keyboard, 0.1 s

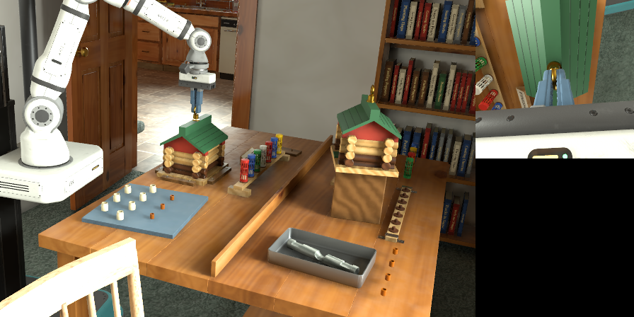R -110 434 1792, 0 100 0, -94 0 34, 5. Base. Camera 654, 2 32 95, 100 -6 0

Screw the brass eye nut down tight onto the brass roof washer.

> e12 x5
